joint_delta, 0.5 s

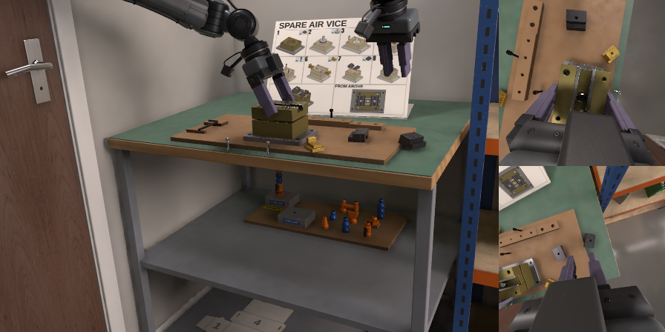R joints -42 13 -4 120 1 -56 18, 257 -270 181, 37 -4 -93, -12 -99 0, 27. L joints -13 10 -29 87 -39 -51 -25, 241 1 91, 0 -43 -90, -100 0 0, 88. Torso joints 714. Base. Camera -798 -549 341, 80 50 -32, 51 -86 -6

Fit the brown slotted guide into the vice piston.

R500500500500500500500500 L503500497490507508494490 B500500500
